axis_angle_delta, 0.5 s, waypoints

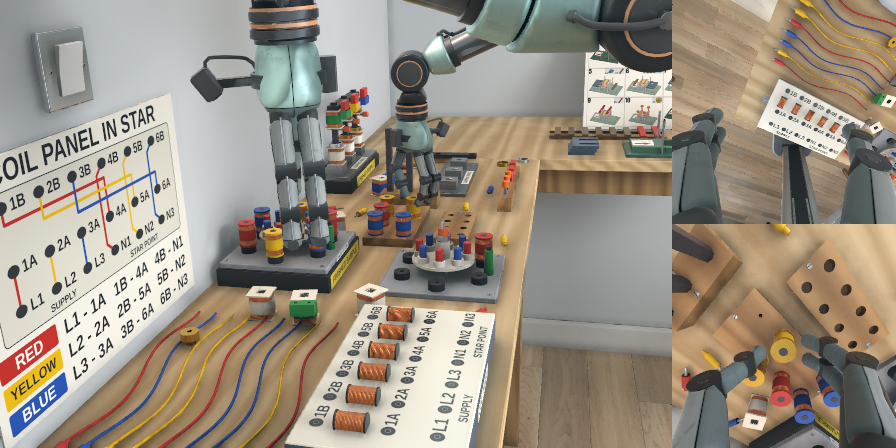R 335 -571 863, 0 0 -100, -44 90 0, 38, tips 0 -28 145, 12 27 147, -12 28 146. L 599 128 1081, 0 0 -100, 0 -100 0, 126, tips 0 75 145, 12 -74 147, -12 -74 147. Base. Camera 639 792 1288, -10 -94 -32, -99 13 -5

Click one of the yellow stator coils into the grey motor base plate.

right position: 0.2 -0.1 -1.6; rotation: -0.89 -0.41 0.19 0.1; gripper: 3.8; thumb: 0.0 0.0 0.0; index: 0.0 0.0 0.0
left position: 0.0 0.0 0.0
base: 0.0 0.0 0.0
